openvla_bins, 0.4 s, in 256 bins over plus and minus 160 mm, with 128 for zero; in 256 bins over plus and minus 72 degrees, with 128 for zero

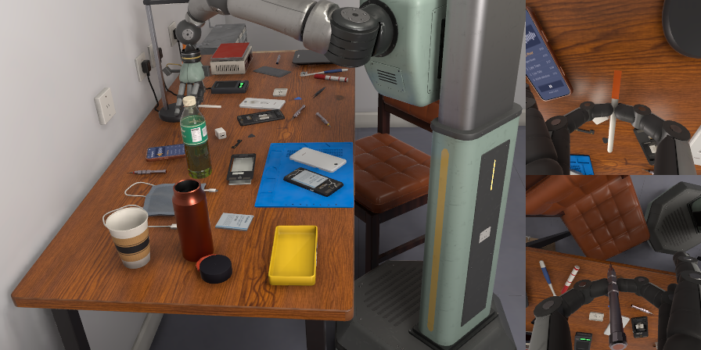R 388 -478 1899, 8 87 49, 13 48 -87, 5, tips 0 -13 129, 23 81 144, 0 10 131, -23 81 144. L -209 -217 1793, 6 90 42, 27 -42 87, 1, tips 0 11 129, 23 -102 130, 0 -8 131, -23 -103 128. Base. Camera 770, -8 -87 -49

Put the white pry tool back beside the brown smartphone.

128 128 128 128 128 128 0 128 128 128 128 128 128 128 128 128 128 128 128 94 165 143 129 156 144 0 128 128 128 128 128 128 128 128 128 128 128 128 128 128 128
